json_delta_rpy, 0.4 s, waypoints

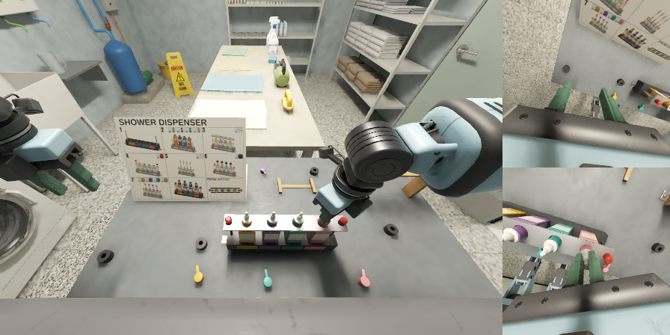R 368 -186 954, 0 0 -100, 49 -87 0, 11. L 381 357 1055, 1 -1 -100, 15 -99 1, 52. Base. Head 0 48. Camera 182 0 1334, 67 0 -74, 0 -100 0

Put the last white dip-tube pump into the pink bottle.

{"right": {"position": {"x": 0.0, "y": 0.0, "z": 0.7}, "grip": 0.20}, "left": {"position": {"x": 0.0, "y": -0.2, "z": -0.2}, "rotation": {"roll": 0.1, "pitch": 0.1, "yaw": -0.1}}, "base": {"forward": 0.5, "left": 0.1, "turn_left": 0.0}}
